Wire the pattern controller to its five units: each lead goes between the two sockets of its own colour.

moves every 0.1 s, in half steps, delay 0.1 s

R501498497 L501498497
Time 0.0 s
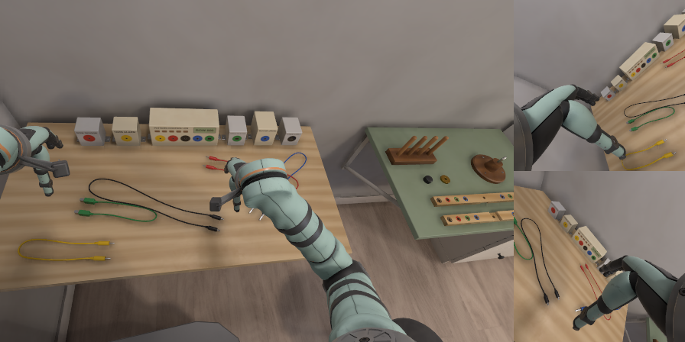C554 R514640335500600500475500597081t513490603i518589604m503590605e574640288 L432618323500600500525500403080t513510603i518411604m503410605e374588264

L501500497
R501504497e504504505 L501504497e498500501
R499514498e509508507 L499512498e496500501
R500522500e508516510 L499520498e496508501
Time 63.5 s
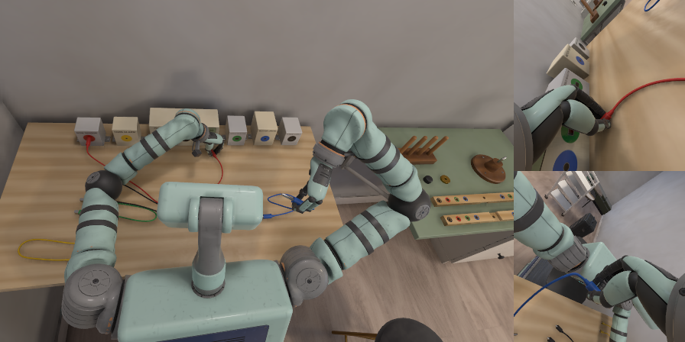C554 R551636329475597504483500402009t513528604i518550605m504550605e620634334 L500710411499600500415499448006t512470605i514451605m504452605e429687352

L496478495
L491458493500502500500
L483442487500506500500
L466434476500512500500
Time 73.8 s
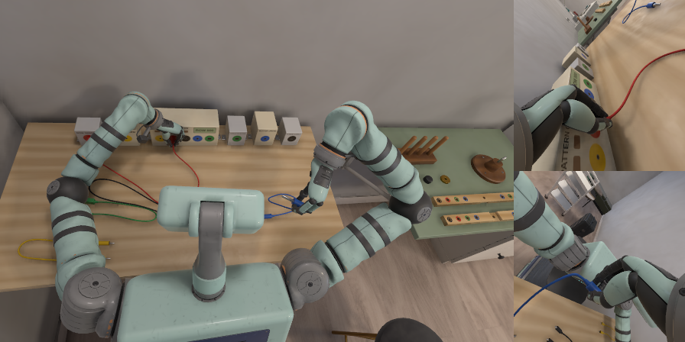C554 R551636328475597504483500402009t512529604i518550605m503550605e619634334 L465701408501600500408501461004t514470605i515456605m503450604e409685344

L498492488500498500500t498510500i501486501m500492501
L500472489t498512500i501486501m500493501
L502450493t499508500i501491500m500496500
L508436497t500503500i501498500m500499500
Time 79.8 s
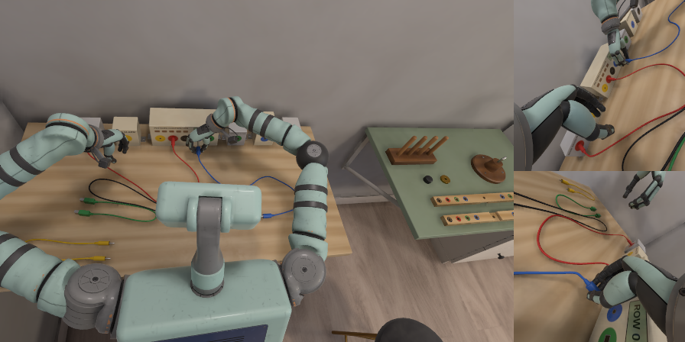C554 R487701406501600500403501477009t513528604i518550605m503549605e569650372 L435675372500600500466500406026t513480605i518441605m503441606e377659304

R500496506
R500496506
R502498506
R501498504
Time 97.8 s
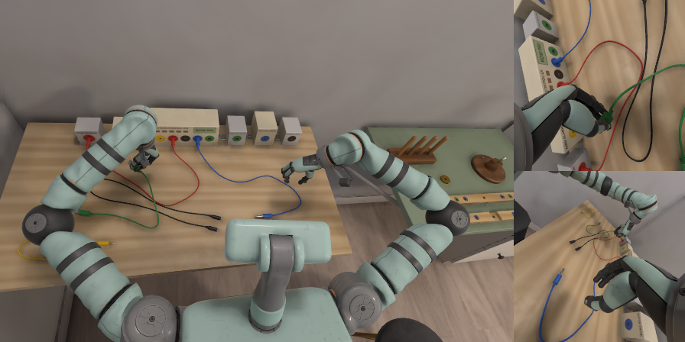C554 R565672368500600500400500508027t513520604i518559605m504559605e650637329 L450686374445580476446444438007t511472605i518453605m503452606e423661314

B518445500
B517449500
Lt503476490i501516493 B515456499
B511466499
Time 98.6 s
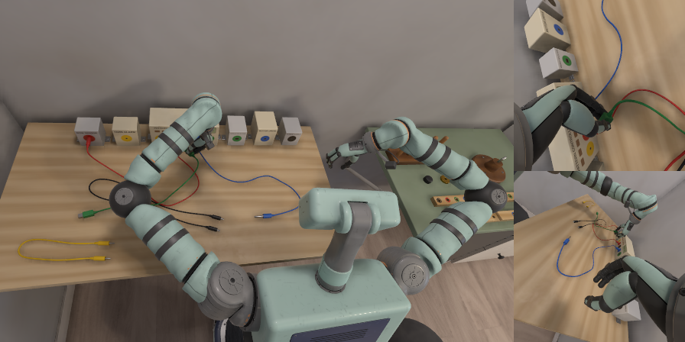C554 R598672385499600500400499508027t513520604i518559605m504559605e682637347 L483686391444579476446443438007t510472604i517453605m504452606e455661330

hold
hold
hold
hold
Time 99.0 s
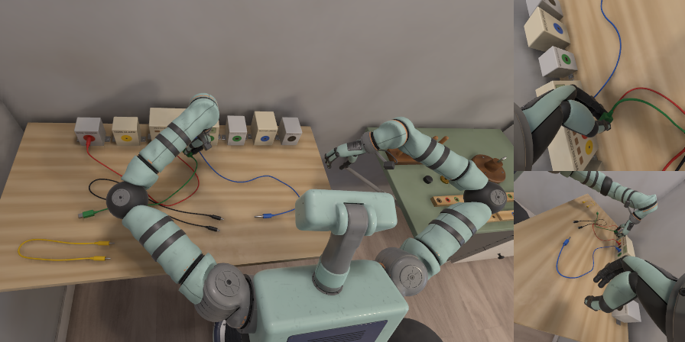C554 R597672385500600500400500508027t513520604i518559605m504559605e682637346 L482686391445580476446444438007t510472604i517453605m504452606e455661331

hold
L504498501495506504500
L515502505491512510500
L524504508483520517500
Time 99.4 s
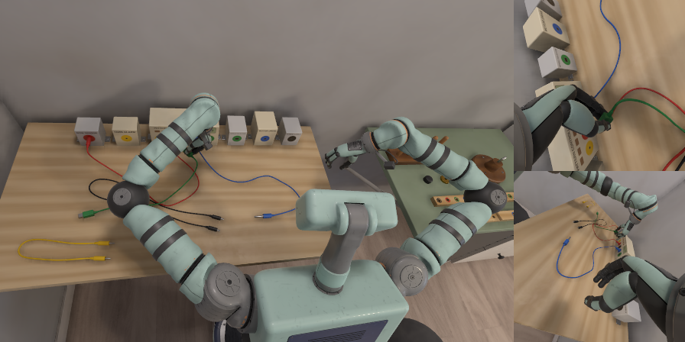C554 R597672385500600500400500508027t513520604i518559605m504559605e682637346 L483686391443579476445442440007t510472604i517453605m504452606e456660332

L531506510477530525500
L535508509475536530500t504474489m500510494e552470545
L536510506475536532500t504471487i499518491m500512493e554458538
L534512507479536535500t505469485i499520490m500513493e555462533
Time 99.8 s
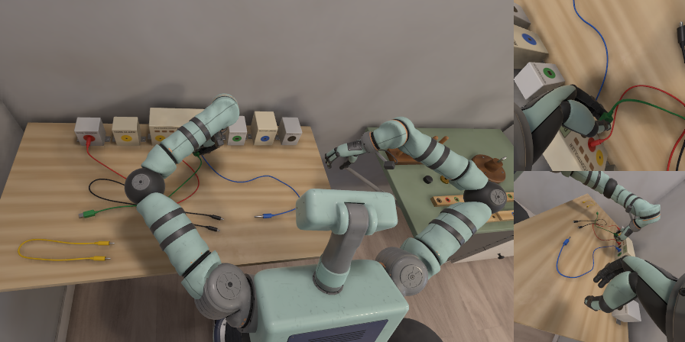C554 R597672385500600500400500508027t513520604i518559605m504559605e682637346 L488688393425563478447424462007t510472604i517453605m504452606e464656340

L532516507481536537500t505467484e558476537
L530524513484536538500i497518491m499514493e558490537
L528530518488536536500t507467484
L521538524491528529500
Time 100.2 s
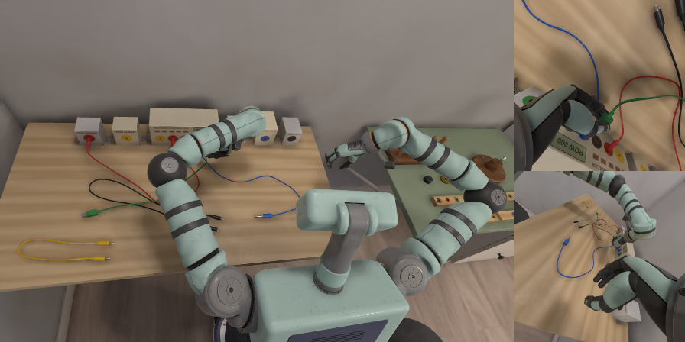C554 R597672385499600500400499508027t513520604i518559605m504559605e682637346 L495691397407536494465407488006t509472604i519454605m504451606e477649347

L513544529494520519500i498518490m503511494
L504538524497510510500e525534521
L499522515e517518513
L498508507
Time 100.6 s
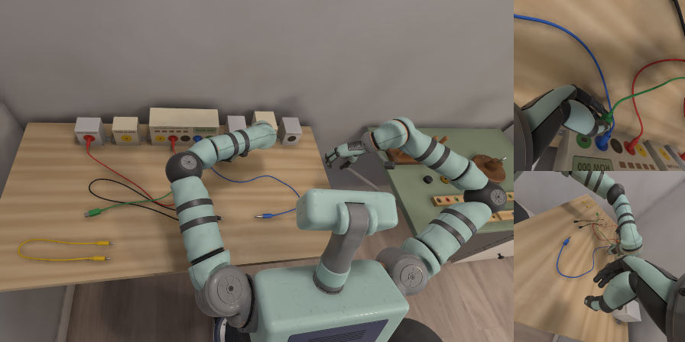C554 R597672385499600500400499508027t513520604i518559605m504559605e682637346 L498700403402520508480402497007t510472605i518454605m501452605e484655353

Lt505473488i498514494m502509496
L499498496502502499500t505475490i498512495m502508497
Li499513494m502508496
L499496498500500500500i501515493
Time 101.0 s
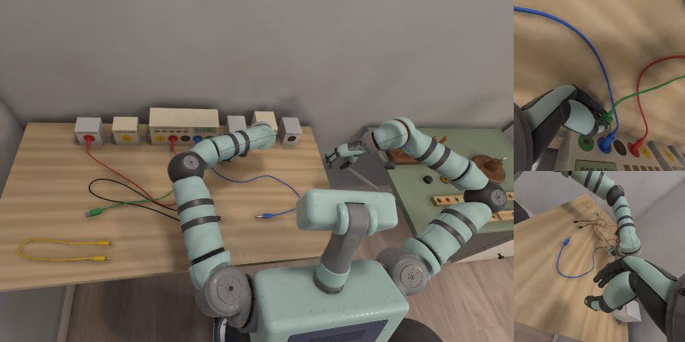C554 R597672385499600500400499508027t513520604i518559605m504559605e682637346 L498702404402520509480402497007t510472605i516453605m502452605e485656353

hold
hold
Lt504475490i498512495m500510496
hold
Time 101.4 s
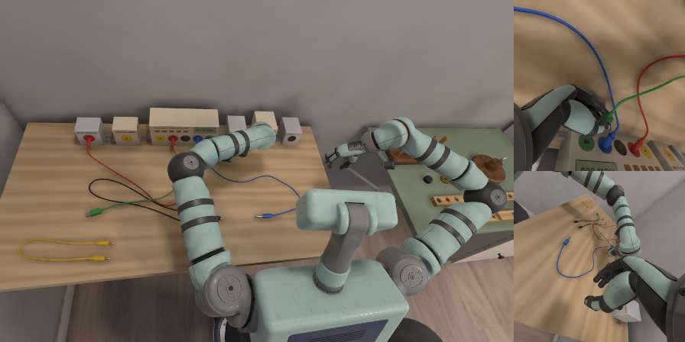C554 R597672385499600500400499508027t513520604i518559605m504559605e682637346 L498702405402520509480402497007t510473605i520454605m504452605e485656353

hold
L497496497
hold
hold
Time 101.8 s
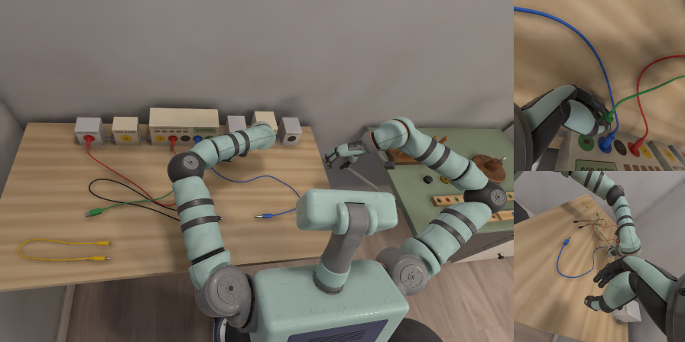C554 R597672385499600500400499508027t513520604i518559605m504559605e682637346 L498702404402520509480402497007t510473605i520454605m502452606e485656353

hold
L500500506503500503500
L501502515505500507500
L501502521505500507500
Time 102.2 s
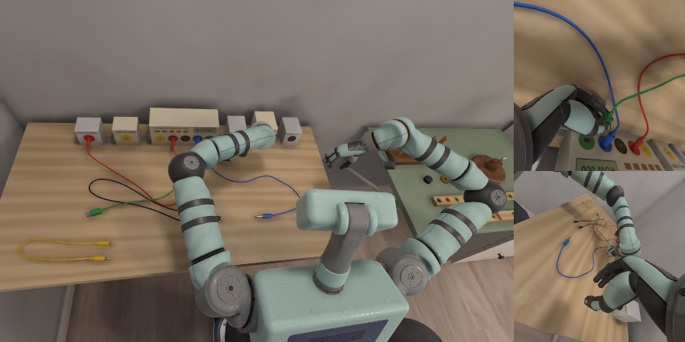C554 R597672385499600500400499508027t513520604i518559605m504559605e682637346 L498702406402518509481402496007t510473605i520454605m502452606e485657353

L498502524507498508500
L499502520507500508500t506473489i497513494m501510495
L497498516506500504500t506470486i496515493m501511494
L498496511t505475490i497512495m501510495
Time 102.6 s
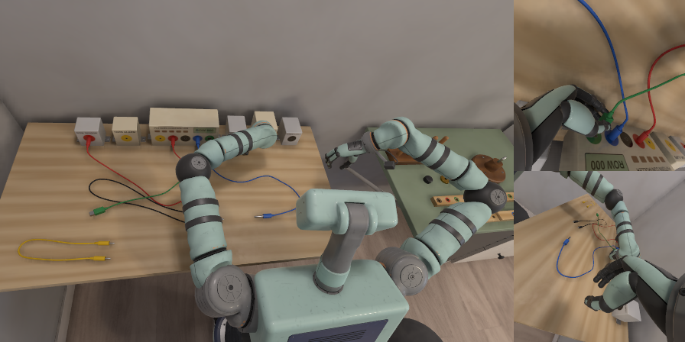C554 R597672385499600500400499508027t513520604i518559605m504559605e682637346 L498703411401512509487401491007t511472605i520453605m502452606e489660356

L498496507i499514494
L497498503i502516493m502507496
L499498503501502502500i500515493
L499498503500502506500
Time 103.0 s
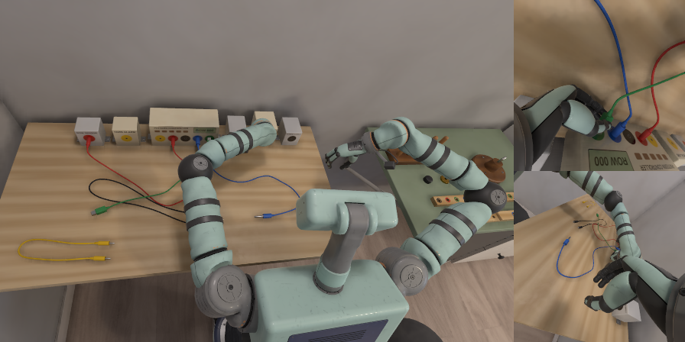C554 R597672385499600500400499508027t513520604i518559605m504559605e682637346 L497703413401512509487401491007t512472605i516452605m503453605e490661356

L497496503498500511500t502472488i501518492m501509496
L498498505496500508500t502469485i498518491m500510495
Lt502467483i498521490m500511495
Lt501468483i500523488
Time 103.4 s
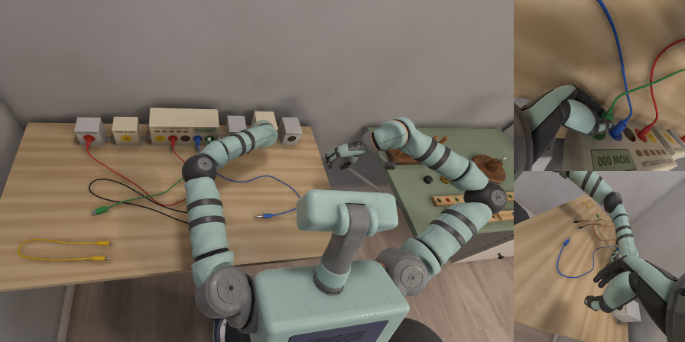C554 R597672385499600500400499508027t513520604i518559605m504559605e682637346 L497703414401507509492401492006t514471605i516451605m503453605e493662357

L497494503
Lt499469484
hold
hold
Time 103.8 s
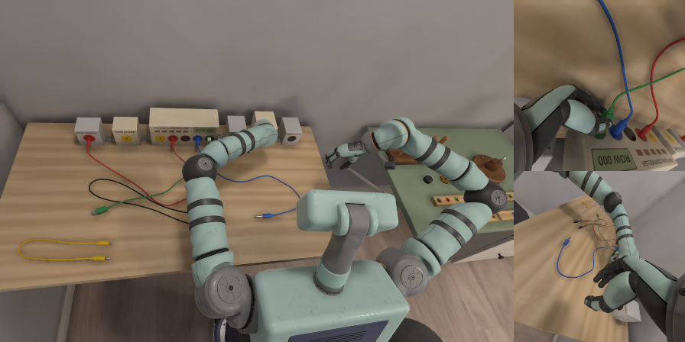C554 R597672385499600500400499508027t513520604i518559605m504559605e682637346 L497703414401507509492401492006t515471605i519451606m502453605e493662357

L499496496t498469484i497523489
L500496489497500499500
L500494487488502496500
L500494487483504493500t500471486i497519491
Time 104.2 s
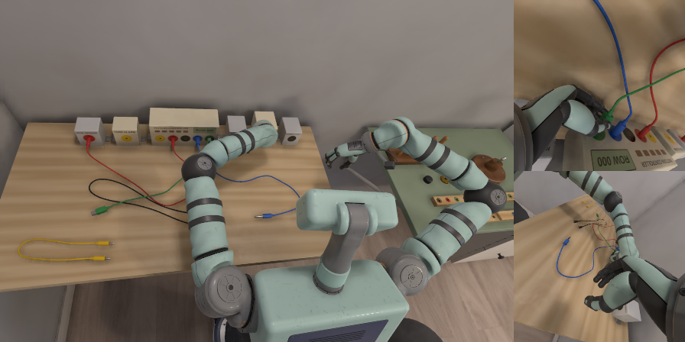C554 R597672385499600500400499508027t513520604i518559605m504559605e682637346 L498703413401508509491401495007t511472604i519453605m502452606e493661357

L500492487485504495500t501477490i498513494m502510494
L500492489488502496500m502511494
hold
Lt504476491i498511495m502511495
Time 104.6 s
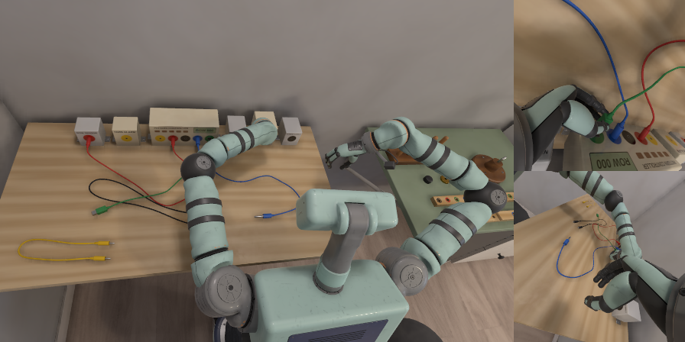C554 R597672385499600500400499508027t513520604i518559605m504559605e682637346 L498702412401513510488401505007t508472604i519454605m502451606e492660357

hold
hold
hold
L499496496508500499500
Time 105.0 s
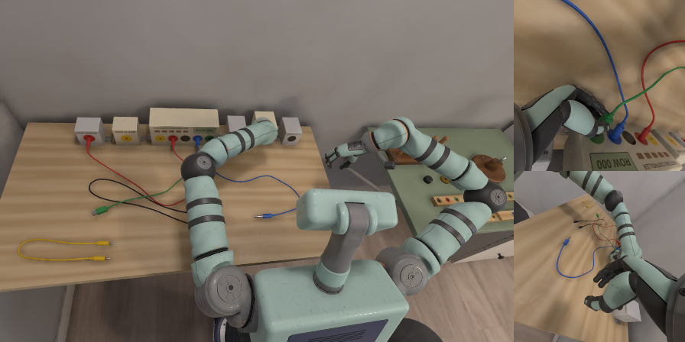C554 R597672385499600500400499508027t513520604i518559605m504559605e682637346 L498702412401513510488401506007t508472604i519454605m503451606e492660357

L499498496516500498500
L499498496525500498500t505475490
L499498498529500498500
L499498498529500498500
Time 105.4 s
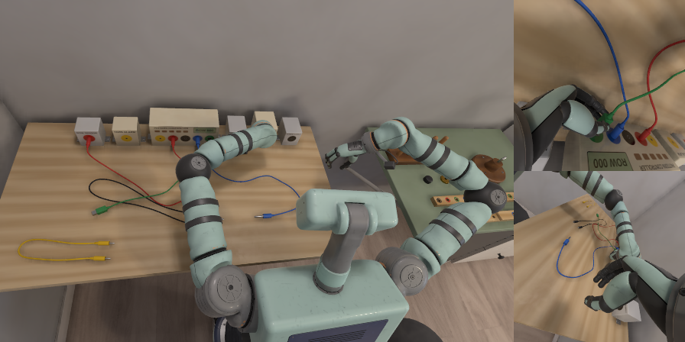C554 R597672385499600500400499508027t513520604i518559605m504559605e682637346 L498702412401512512486401491007t509472604i519454605m503451606e489660356

L499498496526500497500i498512494
L497498499t505475490
L498498501504500499500t506475490
hold
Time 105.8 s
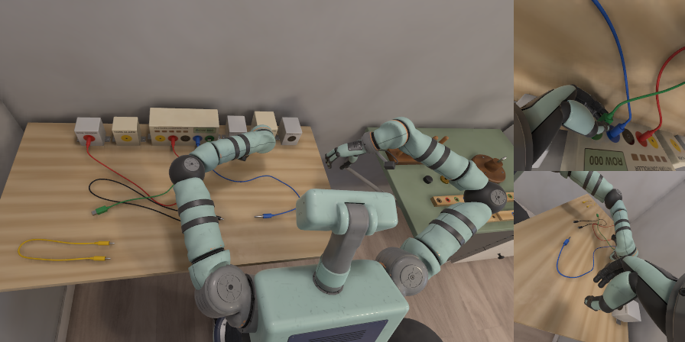C554 R597672385499600500400499508027t513520604i518559605m504559605e682637346 L497703412402512514485404477007t509472604i518454605m503451606e485660354

L500496500
L499496498
hold
hold
hold
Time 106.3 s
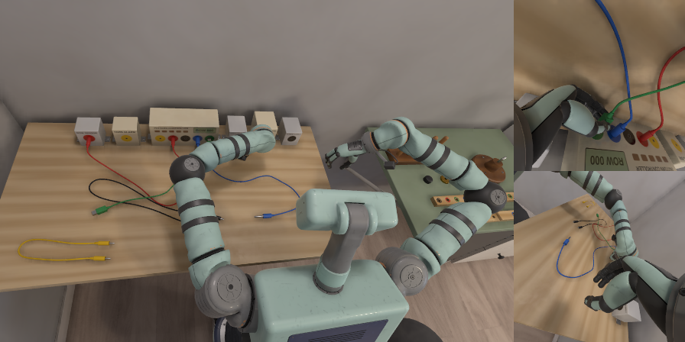C554 R597672385499600500400499508027t513520604i518559605m504559605e682637346 L497703412402512514485404477007t510472605i518454605m503451606e485660354

L499496498498500501500
L499496498494502502500
L499496498
L500496500
L499496503
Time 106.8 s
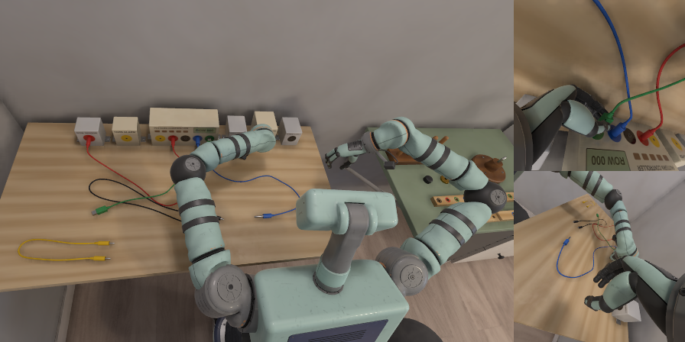C554 R597672385499600500400499508027t513520604i518559605m504559605e682637346 L497703413402512514485403479007t510472605i518454605m503451606e486660354

L499496503501500502500
L499498503500500506500
L499498503499500509500
L499496503498500507500t506472488i498514494m501513494
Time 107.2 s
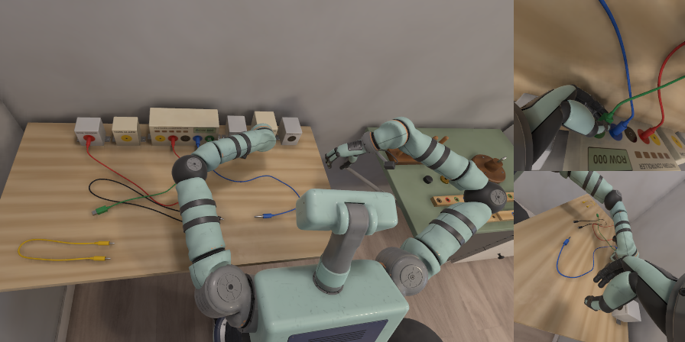C554 R597672385499600500400499508027t513520604i518559605m504559605e682637346 L497703414401510514488403480007t510472605i518454605m503451606e487661355

L497496503497500503500t507469486i498516493m501514493
Lt507467483i499519491m501515492
hold
Lt506470486i497516492
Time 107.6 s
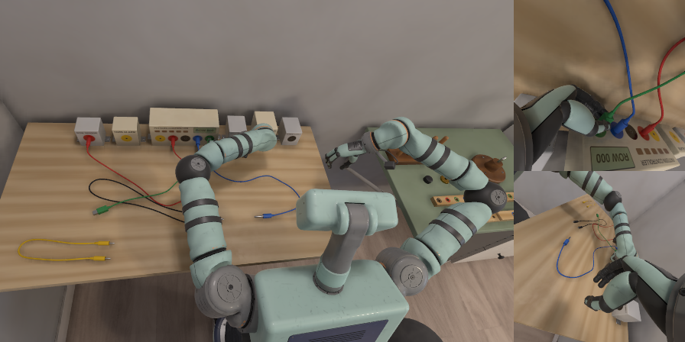C554 R597672385499600500400499508027t513520604i518559605m504559605e682637346 L497703415401507514491402481007t511472605i520454605m506451606e489661356

L499498496499500498500t505476490i498512494m495512494
hold
hold
Lt506474489i498514494m500512494
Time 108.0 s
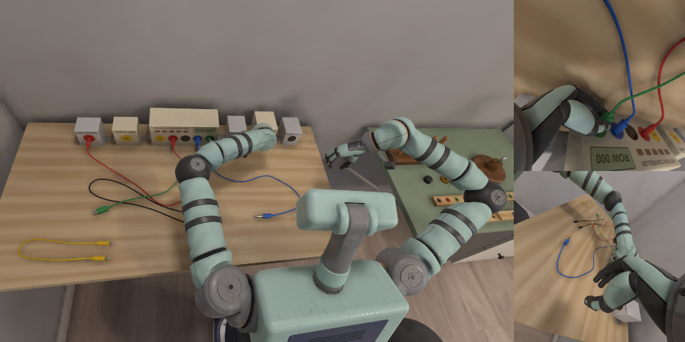C554 R597672385499600500400499508027t513520604i518559605m504559605e682637346 L497703415401507514490402482007t511472605i519453605m504451606e489662356

Lt506469485i497517492m502513493
L500494500499500498500t507467483i497519491m502514493
L499494503497502497500m501514492
L497496503496502499500t506470486i497517492
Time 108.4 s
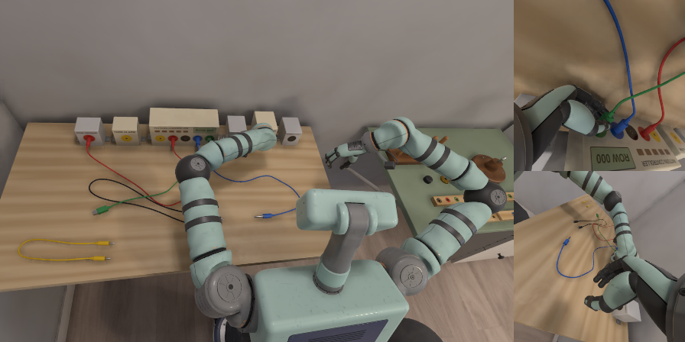C554 R597672385499600500400499508027t513520604i518559605m504559605e682637346 L497703415401508514490402482007t511472605i519453605m506451606e489662356

L497496503496500499500t506468483i498520490m498515492
L498496505
L497498503498500501500i498519490
L496498501
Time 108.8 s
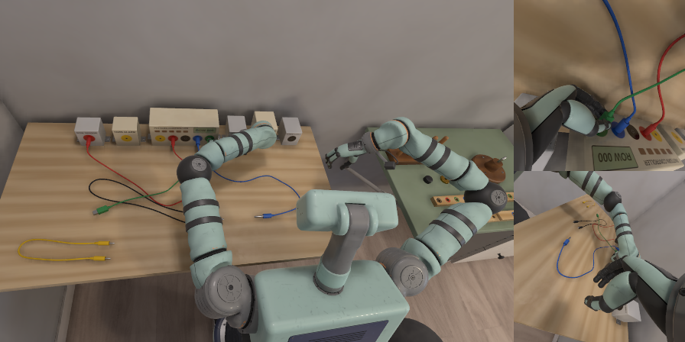C554 R597672385499600500400499508027t513520604i518559605m504559605e682637346 L497703415401509514489402486007t512472605i519453605m507451605e490662356

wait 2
Lt502482494i499510496m498508496
Lt500500501i500501500m500501500
Lt500501500i500499500m500499500
Lt500501500i499498500m501498500
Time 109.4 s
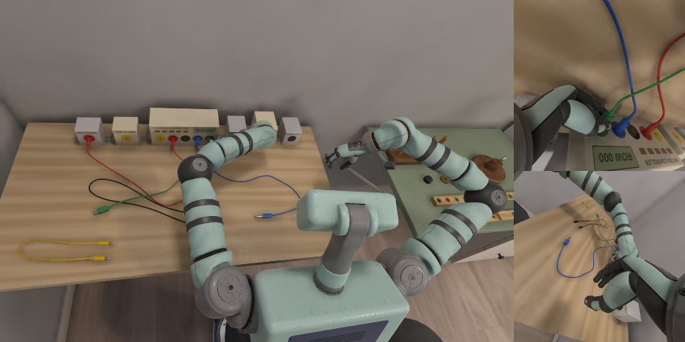C554 R597672385499600500400499508027t513520604i518559605m504559605e682637346 L497703416401509514489402486008t513473605i519453605m506451606e490662356

L497496499t500501499i500498500m501498500
Lt500501499i500497500m501497500
Lt500505499i500493500m499494500
Lt500504500
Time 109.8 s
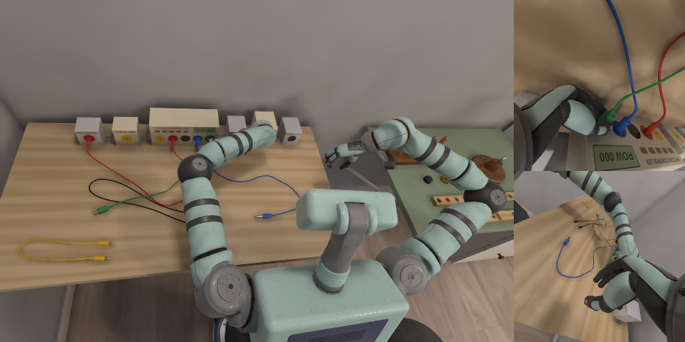C554 R597672385499600500400499508027t513520604i518559605m504559605e682637346 L497703416401509514489402486013t513475605i519450605m508449606e490662356

Lt500502500i499495500m498496500
Lm497497500
L499498496501498497500m497497500
L500498494504496494500m497496500
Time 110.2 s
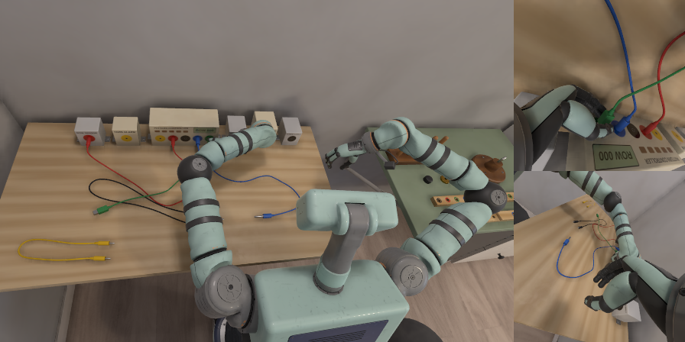C554 R597672385499600500400499508027t513520604i518559605m504559605e682637346 L497702416401509514489402486021t513479604i518444605m505445605e490662356

L500496489509492490500
L500492483514488484500m498497500
L501490480513486483500m499498500
L500492483514486484500m501501500
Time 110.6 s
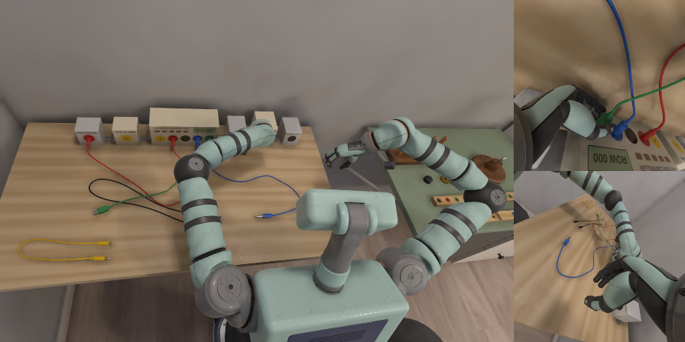C554 R597672385499600500400499508027t513520604i518559605m504559605e682637346 L497702414402516509482404479023t513478604i518444605m502442605e487660355

L500494487509490488500
L500496494504496494500
hold
hold
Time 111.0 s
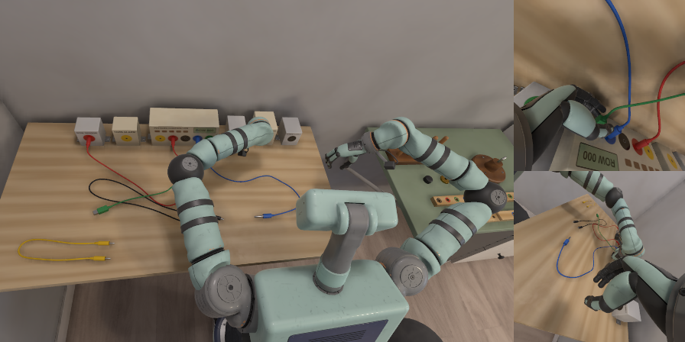C554 R597672385499600500400499508027t513520604i518559605m504559605e682637346 L497702412403524504476407471022t513478604i518444605m503443605e485659354

L499496496
Lt500495500i500505500m500505500
hold
Lt500495500i500505500m500505500
Lt500496500i500505500m500499500
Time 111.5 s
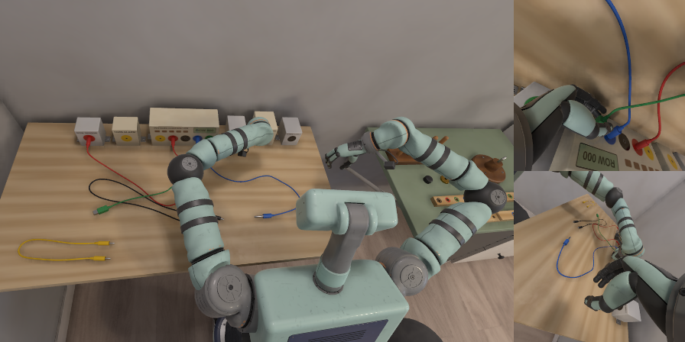C554 R597672385499600500400499508027t513520604i518559605m504559605e682637346 L497702412403524504476407471016t513475604i518447605m503445606e484659353

Lt500496500i500505500
Lt500496500i500506500
Lt500496500i500506500
Lt500495500i500506500
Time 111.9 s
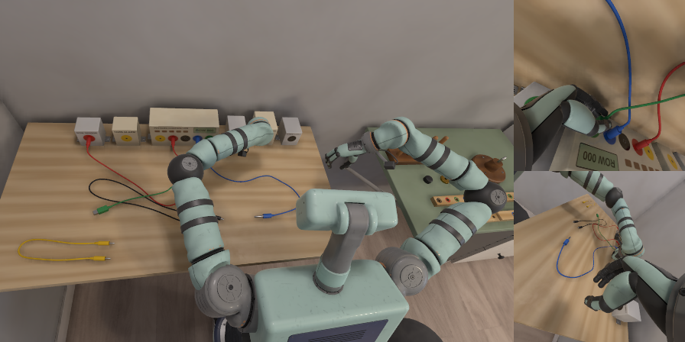C554 R597672385499600500400499508027t513520604i518559605m504559605e682637346 L497702412403524504476407471009t513471605i518453606m503445606e484659353

Lt500496498i499504498m500503499
Lt501488495i499508496m500505498
Lt502479491i498514493m500510497
Lt502479491i499515493
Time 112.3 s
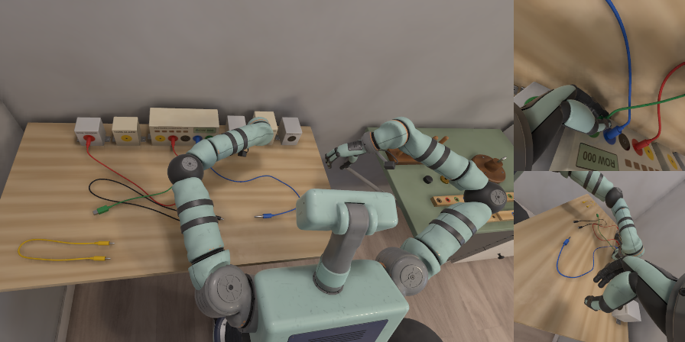C554 R597672385499600500400499508027t513520604i518559605m504559605e682637346 L497702412403524504476407471006t513469604i518455606m503446605e484659353

Li500515494
hold
L498496505
L496496508m501507497
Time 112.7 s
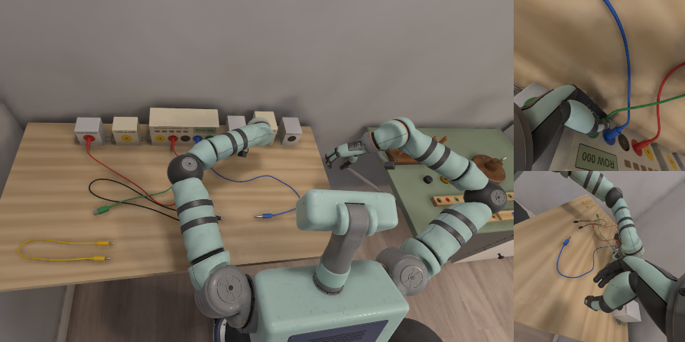C554 R597672385499600500400499508027t513520604i518559605m504559605e682637346 L497702411403524503476407472004t511469604i514456605m503448605e484659353

L496494512
L495496515
L495496517
L495494517
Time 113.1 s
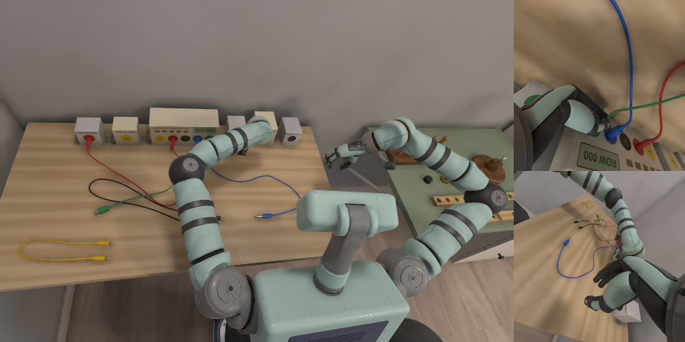C554 R597672385499600500400499508027t513520604i518559605m504559605e682637346 L497702413403524503476407472004t512469604i515456605m503448605e485660354

L492494520
L491494522
hold
hold
